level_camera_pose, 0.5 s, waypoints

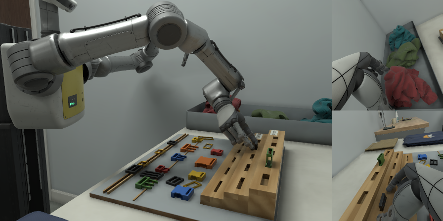R 262 259 808, 63 71 -32, -46 1 -89, 36, tips 12 13 134, 16 83 136, 7 47 80, -10 43 71. L 142 35 1308, 0 100 0, -100 0 3, 104, tips 9 10 133, 25 -112 135, 6 -113 135, -11 -113 131. Base. Camera 329, 0 19 98, 100 0 0
R566565452563571468454501411036t500500500i500500500m500500500r500500500 L536509577500600500400500503104t500500500i500500500m500500500r500500500 B500500500

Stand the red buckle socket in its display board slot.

R560557455558581489480500402030t501506500
